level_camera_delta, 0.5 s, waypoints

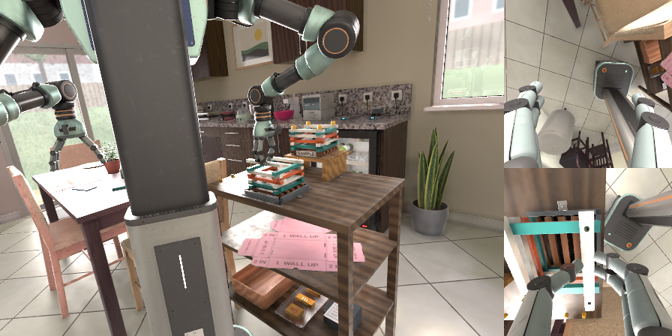R 30 235 985, -1 100 1, -69 0 -72, 13, tips 0 -15 145, 12 15 147, -12 15 147. L -606 164 898, 0 100 0, 96 0 27, 126, tips 0 75 145, 12 -74 147, -12 -74 147. Base. Camera 385, -2 26 97, 100 9 0

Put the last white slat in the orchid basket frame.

R500508500500500500488t500512495i500491497m500489496 L500500500 B500500500
